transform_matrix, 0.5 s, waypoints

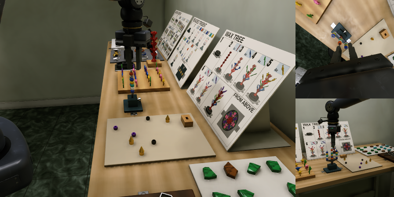R 572 47 169, 0 -1 -100, 50 -87 0, 24. Base. Camera 102 -608 420, 57 70 -43, 77 -63 -1
matrix: 0.868 0.496 -0.001 0.572 0.496 -0.868 -0.005 0.047 -0.004 0.004 -1.000 0.169; gripper: 0.024
base: 0.000 0.000 0.000

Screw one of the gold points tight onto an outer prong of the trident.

matrix: 0.446 0.895 -0.004 0.579 0.895 -0.446 -0.002 -0.035 -0.004 -0.003 -1.000 0.131
